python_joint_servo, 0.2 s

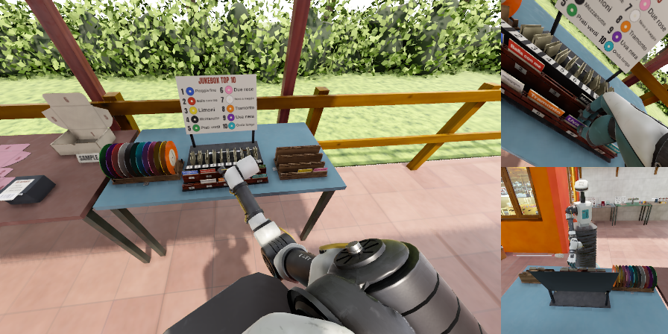R joints 22 5 86 -13 -68 24, 572 -316 55, 7 -6 -100, 91 -41 9, 0, tips 15 40 124, 23 53 126, 6 53 125, -11 43 56, -22 41 51. Torso joints 355. Base. Head -32 43. Camera 77 -47 680, 60 -38 -70, -52 -85 1
arm.servo_j([0.391, 0.089, 1.494, -0.229, -1.184, 0.425])
arm.gripper.move(0.000)
arm.move_thumb(0.015, 0.040, 0.124)
arm.move_index(0.023, 0.053, 0.126)
arm.move_middle(0.006, 0.053, 0.125)
arm.move_ring(-0.011, 0.043, 0.056)
arm.move_little(-0.022, 0.041, 0.051)
torso.move(0.355)
base.move(0.000, 0.000, 0.000)
head.move(-0.550, 0.751)

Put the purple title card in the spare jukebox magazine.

arm.servo_j([0.390, 0.090, 1.488, -0.229, -1.178, 0.426])
arm.move_thumb(0.016, 0.050, 0.121)
arm.move_index(0.023, 0.048, 0.124)
arm.move_middle(0.006, 0.047, 0.122)
arm.move_ring(-0.010, 0.043, 0.056)
arm.move_little(-0.021, 0.041, 0.051)
